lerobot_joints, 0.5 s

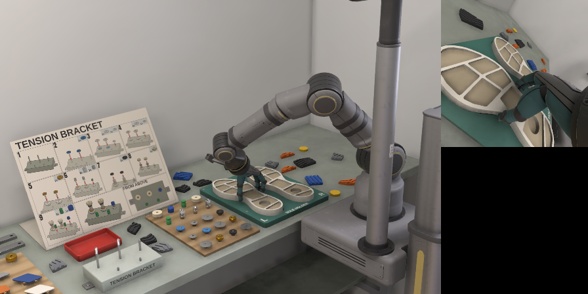R joints -76 35 -36 100 -10 74 136, 367 203 29, 5 0 -100, 2 -100 0, 56, tips 14 6 105, 18 77 106, 3 74 105. Torso joints 511. Base. Camera -893 1285 844, 73 -57 -37, -62 -78 -4
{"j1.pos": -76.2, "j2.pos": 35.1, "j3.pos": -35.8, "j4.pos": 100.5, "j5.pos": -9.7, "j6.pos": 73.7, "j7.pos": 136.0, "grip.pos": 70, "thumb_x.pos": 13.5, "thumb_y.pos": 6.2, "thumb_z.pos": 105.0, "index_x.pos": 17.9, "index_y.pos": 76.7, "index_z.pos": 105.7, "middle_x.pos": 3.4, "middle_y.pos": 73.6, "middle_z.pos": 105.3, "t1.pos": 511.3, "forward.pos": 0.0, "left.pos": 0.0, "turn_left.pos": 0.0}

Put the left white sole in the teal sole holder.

{"j1.pos": -76.2, "j2.pos": 35.2, "j3.pos": -35.7, "j4.pos": 100.5, "j5.pos": -9.7, "j6.pos": 73.5, "j7.pos": 136.1, "grip.pos": 78, "thumb_x.pos": 13.1, "thumb_y.pos": 2.9, "thumb_z.pos": 104.7, "index_x.pos": 17.9, "index_y.pos": 80.7, "index_z.pos": 105.5, "middle_x.pos": 3.4, "middle_y.pos": 77.6, "middle_z.pos": 105.4, "t1.pos": 511.3, "forward.pos": 0.2, "left.pos": 0.0, "turn_left.pos": 0.0}
